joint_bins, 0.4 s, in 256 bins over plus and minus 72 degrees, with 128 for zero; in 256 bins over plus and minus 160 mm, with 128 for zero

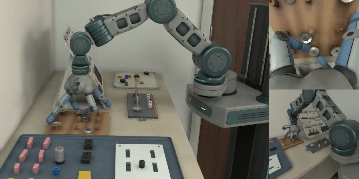R joints -43 54 41 81 0 58 57, 634 25 11, 0 0 -100, 37 -93 0, 36, tips 0 -27 127, 124 0 138, 0 28 127, -124 0 138. Torso joints 550. Base. Camera 872 1170 504, -34 -89 -32, -94 34 4

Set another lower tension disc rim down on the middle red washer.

128 128 128 128 128 128 128 31 128 132 128 128 128 128 128 125 128 128 128 128 128 128 128 128
